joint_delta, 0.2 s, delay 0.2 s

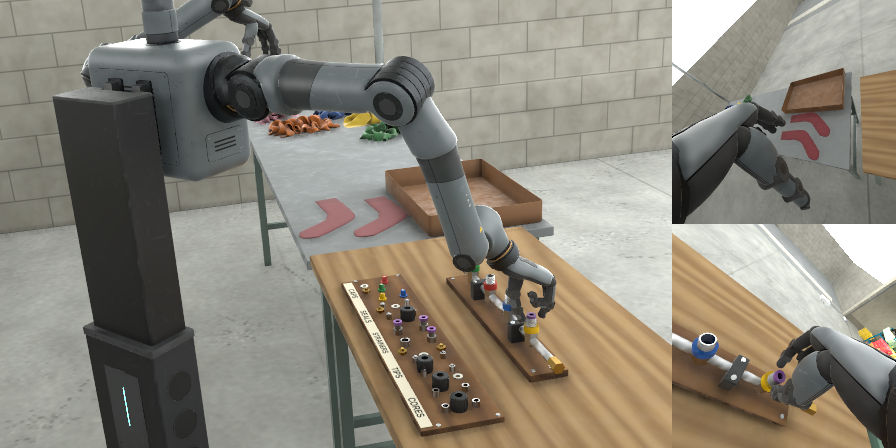R joints 12 97 -81 92 -6 -25 142, 358 -627 91, -2 -3 -100, 67 -74 1, 15, tips 16 24 124, 25 68 125, 6 43 72, -13 40 65. L joints 48 66 -19 124 63 -97 51, 561 230 530, 0 0 -100, -100 0 0, 96, tips 17 13 122, 29 -106 123, 6 -107 125, -18 -107 121. Torso joints 879. Base. Camera -1036 -1279 841, 73 59 -34, 61 -79 -7

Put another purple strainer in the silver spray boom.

R490542506571487475505501t501500500i500501500m500500502r500500501 L499501501500501500500500 B500500500
